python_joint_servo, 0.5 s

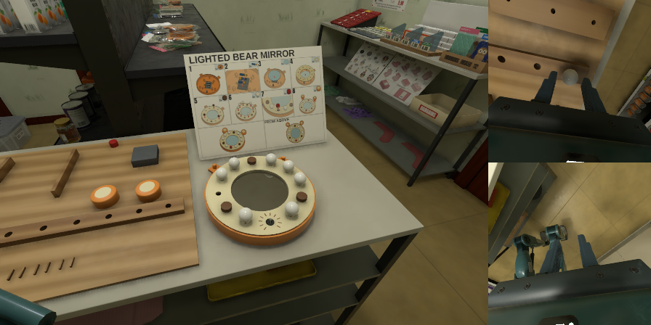R joints 125 80 -109 130 -76 98 54, 317 -315 158, 0 0 -100, -7 -100 0, 30. L joints 102 117 -97 86 -96 93 0, 175 686 61, 0 0 -100, -51 86 0, 44. Torso joints 309. Base. Head 17 39. Camera 111 25 448, 74 23 -63, 30 -96 0
right.servo_j([2.176, 1.397, -1.900, 2.276, -1.320, 1.712, 0.945])
right.gripper.move(0.030)
left.servo_j([1.781, 2.047, -1.700, 1.501, -1.673, 1.623, -0.005])
left.gripper.move(0.044)
torso.move(0.309)
base.move(0.000, 0.000, 0.000)
head.move(0.301, 0.682)

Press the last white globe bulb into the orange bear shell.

right.servo_j([2.172, 1.398, -1.904, 2.279, -1.325, 1.708, 0.945])
left.servo_j([1.782, 2.053, -1.757, 1.496, -1.663, 1.560, -0.007])
torso.move(0.311)
head.move(0.299, 0.682)
